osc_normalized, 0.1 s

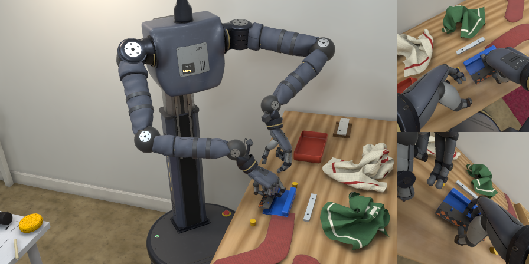R 538 90 16, 4 4 -100, 69 72 5, 20, tips 17 22 107, 17 70 108, 6 44 65, -10 41 58, -21 40 53. L 446 157 80, -4 -46 -88, -73 -59 35, 47, tips 15 -16 125, 24 -78 126, 6 -78 125, -10 -40 66, -22 -39 60. Camera 1695 -594 1025, -82 31 -48, 39 92 -7

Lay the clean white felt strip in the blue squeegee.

[-0.001, -0.003, 0.035, 0.000, 0.000, 0.000, 0.89, 0.000, 0.000, 0.000, 0.000, 0.000, 0.000, 0.000, 0.006, -0.005, 0.001, 0.005, -0.011, 0.000, 0.000, 0.000, -0.006, 0.065, 0.028, 0.005, 0.022, 0.114, 0.02, 0.000, 0.000, 0.000, 0.000, 0.000, 0.000, 0.000, 0.000, 0.000, 0.000, 0.000, 0.000, 0.000, 0.000, 0.000]
